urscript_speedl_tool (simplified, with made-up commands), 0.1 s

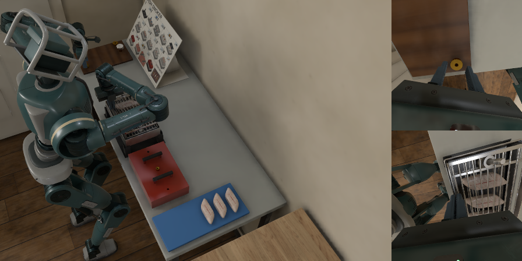R -333 1368 1242, 1 100 1, 89 -2 46, 2. L -537 1471 1641, 0 100 1, 9 1 -100, 44. Base. Camera 2319, 2 78 63, 100 -3 0

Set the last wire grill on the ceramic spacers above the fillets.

right: speedl(in_tool([-0.001, 0.001, 0.008, 0.04, 0.02, 0.00]), a=5)
right: rq_move(222)
left: speedl(in_tool([0.000, 0.000, 0.000, 0.00, 0.00, 0.00]), a=5)
left: rq_move(153)
set_base([0.000, 0.000, 0.00])
